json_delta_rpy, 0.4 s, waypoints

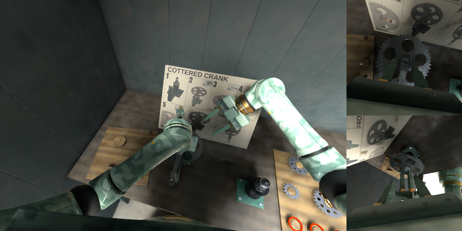R 448 -104 207, -15 66 -73, -70 -59 -40, 50. L 405 -1 133, 39 -7 -92, -21 -98 -1, 42. Base. Head 5 52. Camera 106 6 690, 61 5 -79, 9 -100 0

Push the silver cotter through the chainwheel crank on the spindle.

{"right": {"position": {"x": 28.2, "y": 74.3, "z": -25.0}, "rotation": {"roll": -0.2, "pitch": -0.3, "yaw": 0.3}}, "left": {"position": {"x": -0.7, "y": 27.0, "z": 14.7}, "rotation": {"roll": 1.4, "pitch": 1.6, "yaw": -13.2}, "grip": 0.35}, "base": {"forward": -0.1, "left": 0.0, "turn_left": 0.0}}
